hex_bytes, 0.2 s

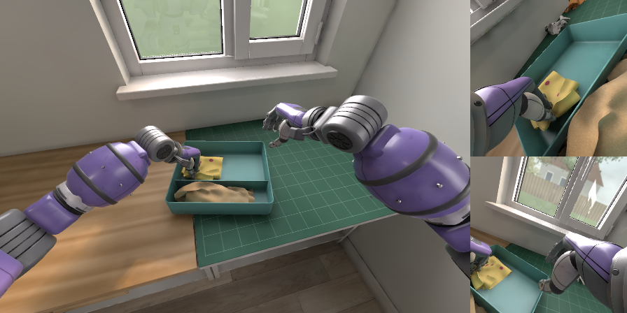R 96 302 386, -31 91 29, -15 -34 93, 39, tips 15 20 124, 21 74 126, 4 74 125, -13 74 122. L -147 488 405, -4 100 -7, -38 -8 -92, 0, tips 17 -41 126, 22 -53 127, 7 -50 127, -13 -47 121. Base. Head 2 45. Camera 515, 0 71 71, 100 0 0

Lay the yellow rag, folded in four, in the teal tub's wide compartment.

8008008008008008009648008008008008008008008008008008008008057F47CA800800800FFF800800800800800800800800800800800800800800800800800
